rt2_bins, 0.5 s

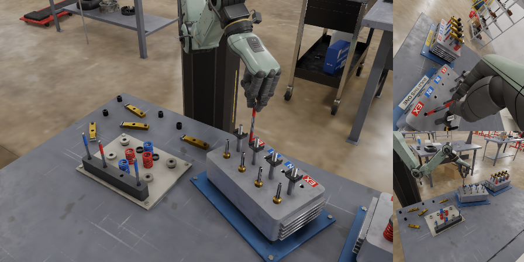R 456 425 238, 16 -1 -99, 41 91 6, 0, tips 20 45 149, 22 67 151, 8 54 75, -14 51 67. Base. Camera 1146 661 703, -69 -40 -61, -50 87 -1

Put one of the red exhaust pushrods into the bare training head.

0 128 128 95 128 127 128 255 128 128 128 128 128 128 128 128 128 128 128 128 128 128 128
